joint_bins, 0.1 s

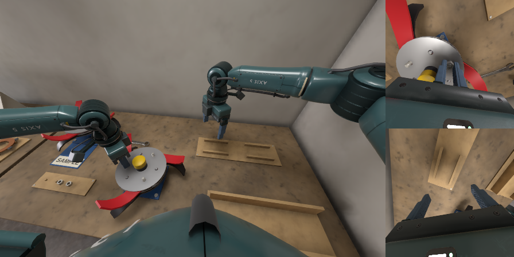R joints 98 18 -101 80 -81 83 -58, 511 -51 166, 0 1 -100, -87 -49 0, 98. L joints 99 66 -110 126 -94 79 15, 360 260 119, 1 1 -100, 71 71 1, 16. Torso joints 446. Base. Camera 112 5 529, 73 4 -68, 6 -100 0

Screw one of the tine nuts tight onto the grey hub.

128 128 128 128 128 128 128 228 127 128 129 127 128 129 86 21 128 128 128 128
